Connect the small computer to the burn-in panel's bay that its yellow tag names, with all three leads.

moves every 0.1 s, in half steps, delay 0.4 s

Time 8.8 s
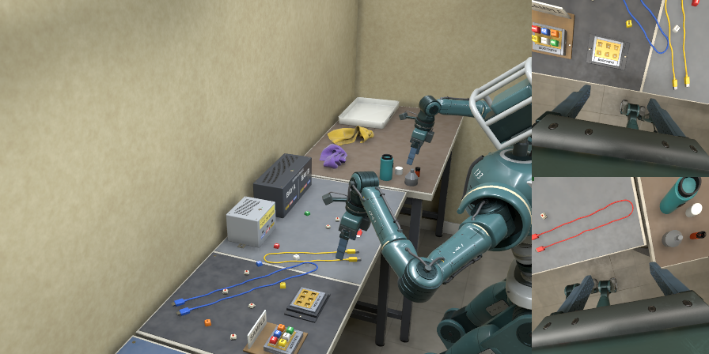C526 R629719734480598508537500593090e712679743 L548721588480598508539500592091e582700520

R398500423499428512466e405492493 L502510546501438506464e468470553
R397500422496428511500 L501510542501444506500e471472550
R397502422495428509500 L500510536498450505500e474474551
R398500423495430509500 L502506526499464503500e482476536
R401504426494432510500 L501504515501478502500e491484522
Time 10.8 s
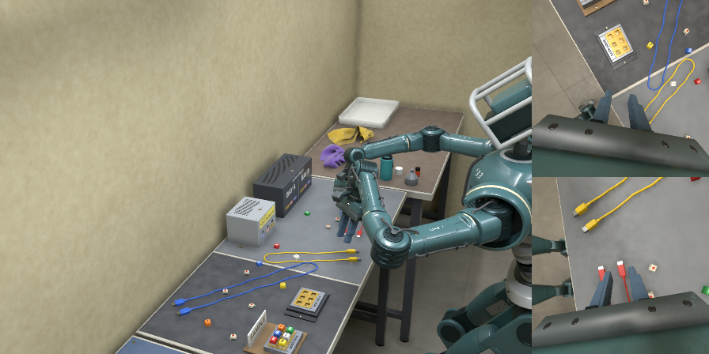C526 R563754686485591461407500536029e644697724 L549726606473595488458500591028e569690540

hold
R501506502
R503514501
R504526500500498500500
R504536498
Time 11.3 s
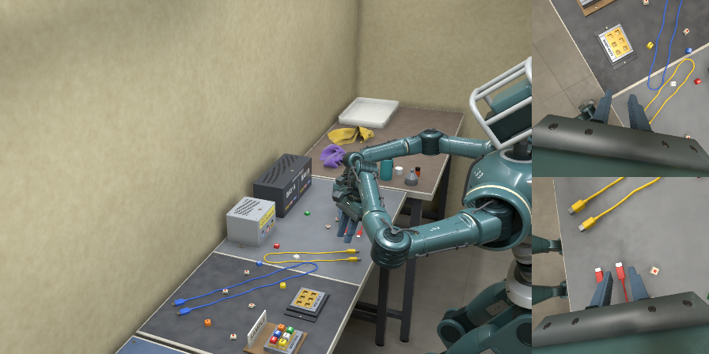C526 R563756685485591460406500535029e644698723 L549726606473595488458500591028e569690540

R504538498503498501500
R502532499e498510496
R502524499e499502498
R500514500e499504498
R500506500e499506498
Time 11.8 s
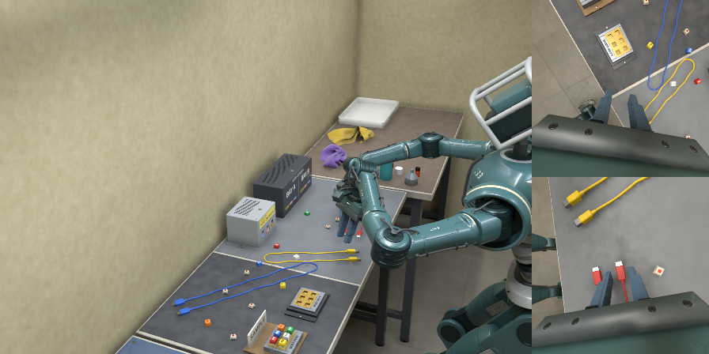C526 R564764685486591461406500534029e644702723 L549726606473595488458500591028e569690540

Re500502500
hold
R500500500500500500471
hold
hold
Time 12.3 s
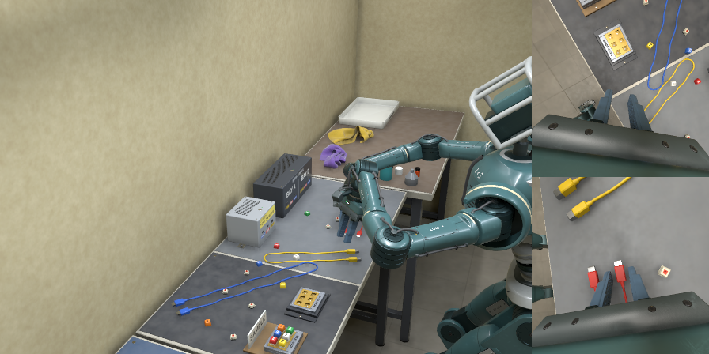C526 R564766685485591461406500534028e644703722 L549726606473595488458500591028e569690540

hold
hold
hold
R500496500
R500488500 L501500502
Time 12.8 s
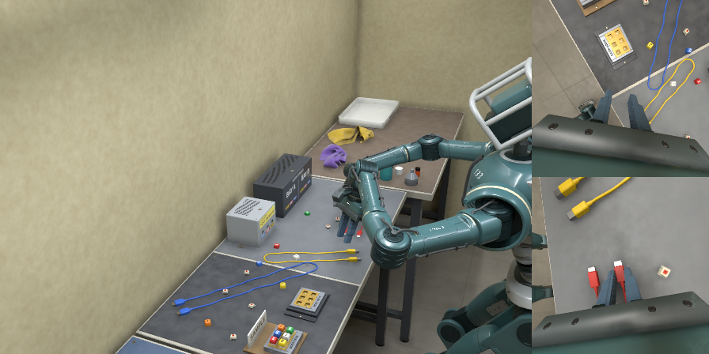C526 R564766685486591461406500534015e644703723 L549726606473595488458500591028e569690540

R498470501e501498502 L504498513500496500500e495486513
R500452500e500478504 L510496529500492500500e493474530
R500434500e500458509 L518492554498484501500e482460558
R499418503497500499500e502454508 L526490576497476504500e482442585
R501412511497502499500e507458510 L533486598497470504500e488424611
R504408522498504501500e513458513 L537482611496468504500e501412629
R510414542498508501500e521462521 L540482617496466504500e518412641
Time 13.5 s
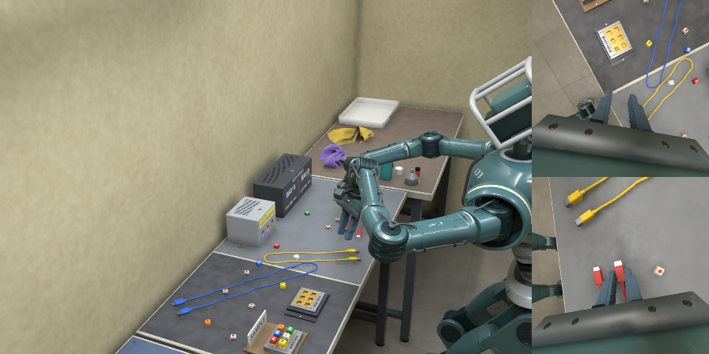C526 R564754685485591461406500534016e644698724 L552724615474595485451500587028e567685547

R514422564496512500500e530466525 L540482617496464504500e534424642
R516432583494516501500 L540482617496464504500e545448641
R518436596495520503500 L540484617496466504500e557466639
R518438600496522502500 L537490611497470504500e559492629
R519438602496522502500 L533498604497472504500e557522617
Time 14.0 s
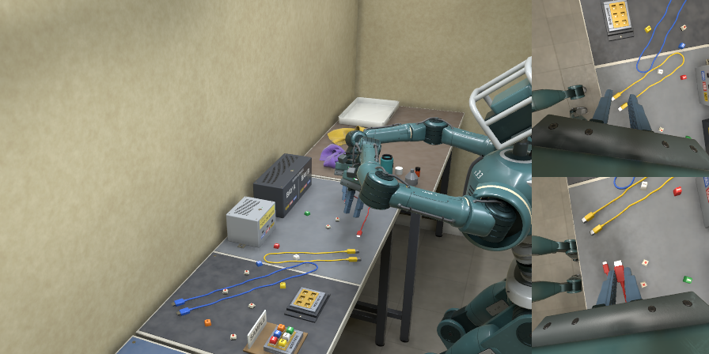C526 R565734694483590460408500539015e649687728 L561720641476593474428501570028e569664581

R519438602496520502500 L528518584497476504500
R519440598495520503500 L521538561499482503500
R516444588497518504500 L512558539500490500500
R515454575499516503500 L506570526500494500500
R511468555498512501500 L505578520500496500500
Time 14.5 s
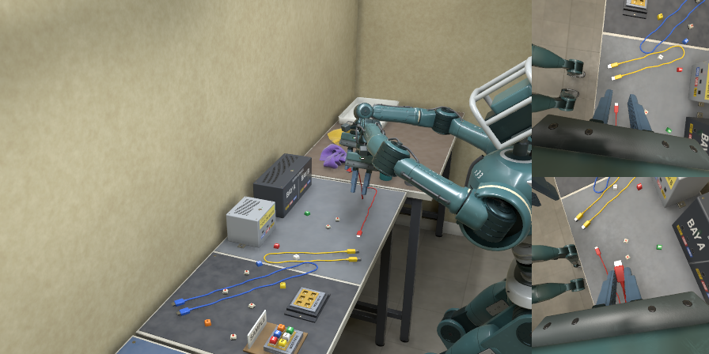C526 R571715723472587460418501558015e659681735 L571720671482591463411500545028e585664614

R506480535498508501500 L506578517500496500500
R501490515 L504578518500496500500
L504576518500494500500e522544527
L506570517e524540526
L504558513499496503500e522544522
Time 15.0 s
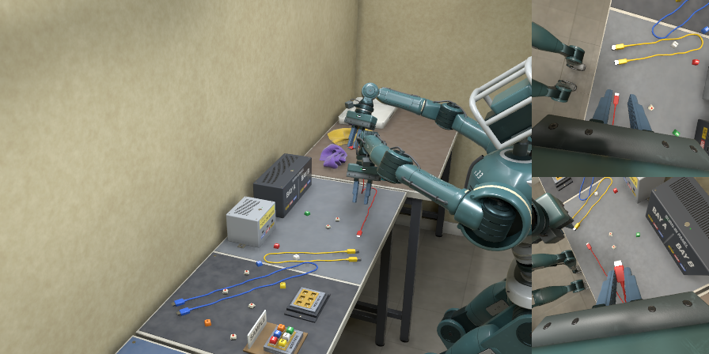C526 R574706738466586461425501566015e661678736 L573737677484591462408501540028e589677624

L503542510e518534514
L503528505
L502512504
hold
hold
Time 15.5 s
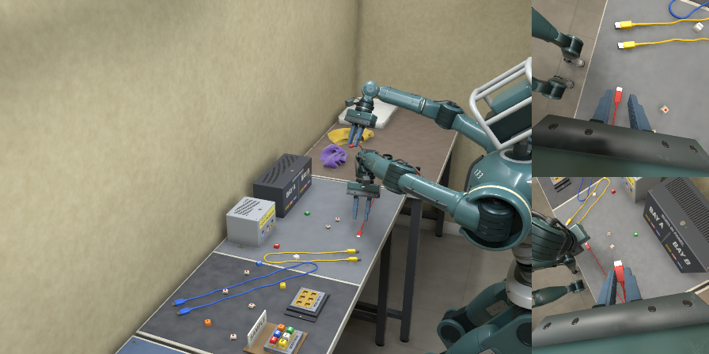C526 R574705739466586462425500567015e661677735 L574755681485591460407500536028e595689630

hold
L500506500500498500500
L500516500
L501528502500498500500
L499536503500496500500
L501538502
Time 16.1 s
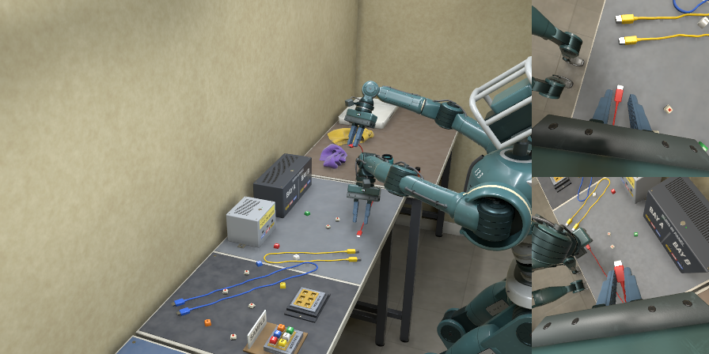C526 R574705739466586462426500567015e661677735 L574756681485591461407500536028e596690631

L500534500
L500524500
L498516501
L500508500
hold
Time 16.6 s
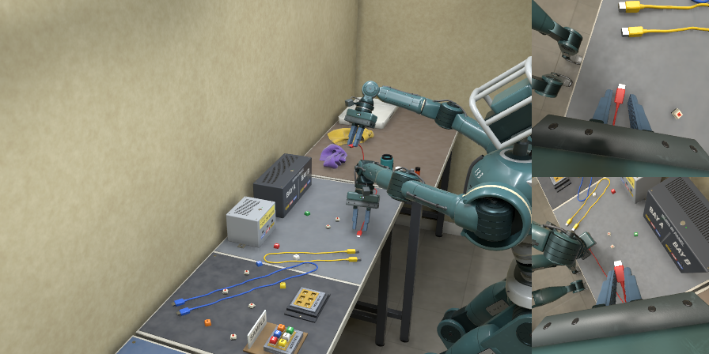C526 R574705739466586462426500567015e661677735 L574766681486591460406500534028e599697632

R500500500 L500502500502500499472
hold
hold
hold
hold
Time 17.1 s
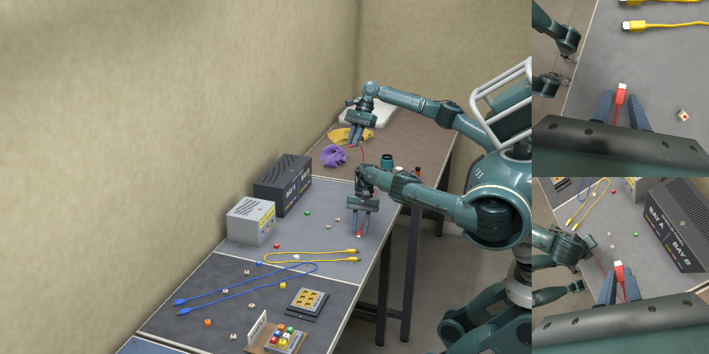C526 R574705739466586462425500567015e661677735 L574767681485591461406500534022e599698632

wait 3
L502496499
L502490499
L500478500
R500500500500502500500 L499468498500504500500
R501504502498510501500 L493458490498514501500
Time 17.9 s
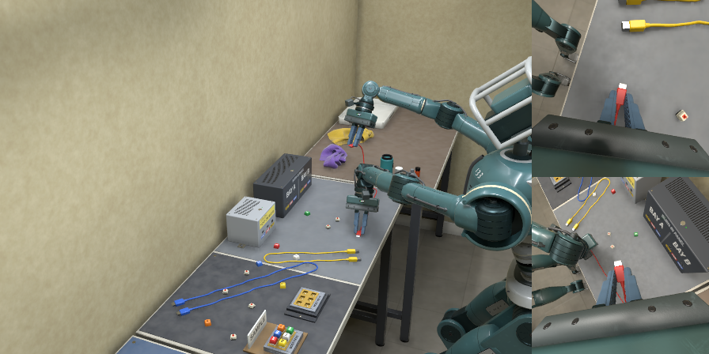C526 R574705739466586462426500567015e661677735 L574767681486591461406500534015e598698632

R502508504497518504500 L488452481497526499500
R501510506496528506500e539504521 L484446472497540499500
R501514506495534507500 L478440464498554501500
R501516506494540510500 L469434460495562503500
R501516506494542510500 L462430459494566505500
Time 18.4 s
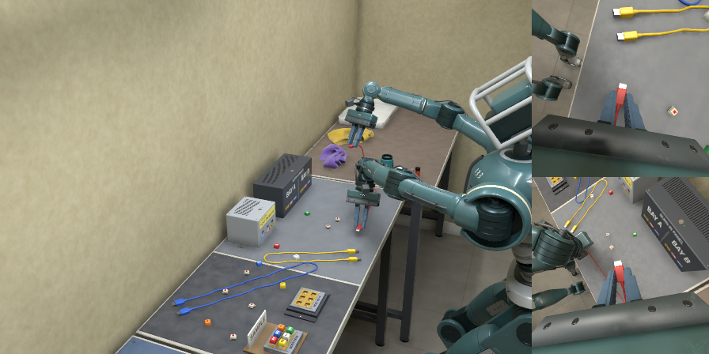C526 R574706739463585463430500572015e664678737 L573758680482591462410500543015e592690628

R502518508494542510500 L455424462491566509500
R501516506495540509500 L452422466490564512500
R501514506497534508500 L455430471493556512500
R500510504499526507500 L462442477496544511500
R499508503498520505500 L472460485497532508500
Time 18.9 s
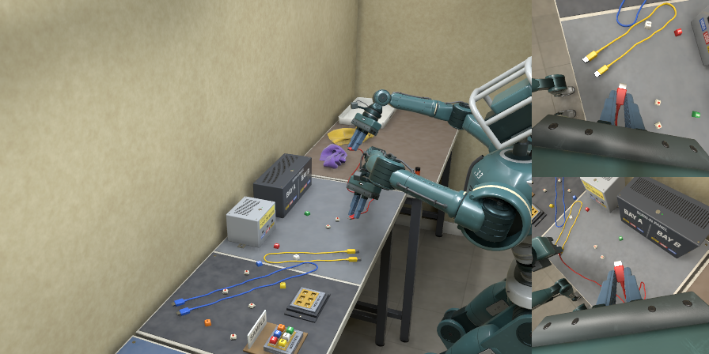C526 R574711741443579478464500593015e678681742 L562737669457587476453500588015e579672611

R501506502499512503500e510496502 L484474490498520505500
R501504502500506500500 L493488495499508503500
hold
R500500500500500500500
hold
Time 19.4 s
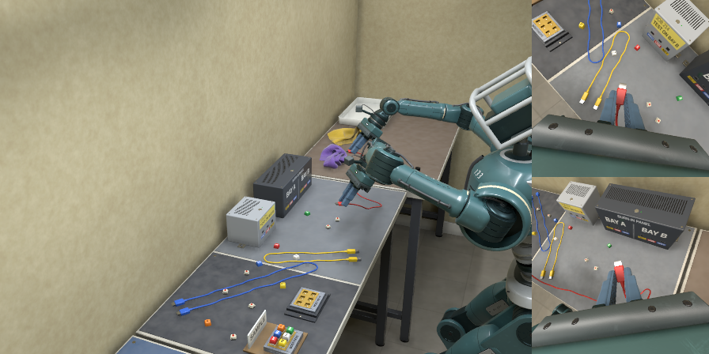C526 R574713742436576488482500598015e684682744 L555726664445583489482501598015e575662598

R500500500 B501500501
B509497504
B523492511
B537488517
L495504504 B542487520
